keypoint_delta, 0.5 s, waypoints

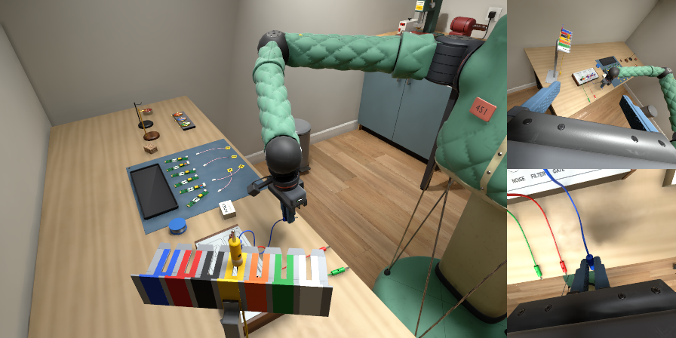R 60 586 598, 7 100 5, -50 -1 87, 11. L 367 86 215, -77 54 35, 27 -22 94, 110. Camera 1453, -4 58 82, 100 6 0

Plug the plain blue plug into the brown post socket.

R484448515377473445388474427 L500500500500500500500500500
